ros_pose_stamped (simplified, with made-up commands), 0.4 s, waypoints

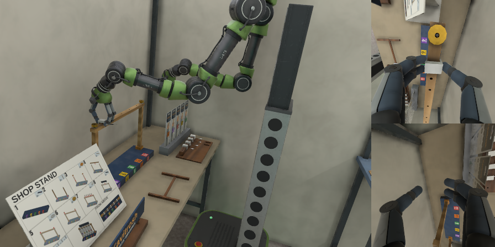R 579 -145 330, 31 -12 -94, -95 3 -31, 43, tips 0 -30 145, 12 30 146, -12 29 147. L 588 459 326, -4 0 -100, 100 5 -4, 28, tips 0 23 145, 12 -22 146, -12 -22 146. Base. Camera -125 1424 794, 30 -88 -36, -93 -36 10
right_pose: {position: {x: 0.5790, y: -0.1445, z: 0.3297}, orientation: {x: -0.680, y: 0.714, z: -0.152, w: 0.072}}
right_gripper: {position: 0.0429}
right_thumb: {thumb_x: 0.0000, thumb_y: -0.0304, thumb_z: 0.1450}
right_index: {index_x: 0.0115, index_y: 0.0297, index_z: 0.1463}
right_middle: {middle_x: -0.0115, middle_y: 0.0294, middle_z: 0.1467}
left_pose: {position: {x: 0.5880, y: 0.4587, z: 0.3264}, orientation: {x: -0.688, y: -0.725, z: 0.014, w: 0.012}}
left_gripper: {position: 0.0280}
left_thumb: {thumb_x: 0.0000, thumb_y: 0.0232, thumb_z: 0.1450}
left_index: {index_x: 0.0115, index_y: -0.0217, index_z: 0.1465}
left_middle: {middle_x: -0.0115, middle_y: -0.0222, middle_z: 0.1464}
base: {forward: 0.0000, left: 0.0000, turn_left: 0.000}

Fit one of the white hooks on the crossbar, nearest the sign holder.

right_pose: {position: {x: 0.5787, y: -0.1453, z: 0.3293}, orientation: {x: -0.680, y: 0.714, z: -0.152, w: 0.072}}
right_thumb: {thumb_x: 0.0000, thumb_y: -0.0305, thumb_z: 0.1450}
right_index: {index_x: 0.0115, index_y: 0.0298, index_z: 0.1462}
right_middle: {middle_x: -0.0115, middle_y: 0.0295, middle_z: 0.1466}
left_pose: {position: {x: 0.5868, y: 0.4586, z: 0.3253}, orientation: {x: -0.688, y: -0.726, z: 0.015, w: 0.012}}
left_gripper: {position: 0.0263}
left_thumb: {thumb_x: 0.0000, thumb_y: 0.0242, thumb_z: 0.1450}
left_index: {index_x: 0.0115, index_y: -0.0227, index_z: 0.1465}
left_middle: {middle_x: -0.0115, middle_y: -0.0232, middle_z: 0.1465}
base: {forward: 0.0002, left: 0.0000, turn_left: 0.000}
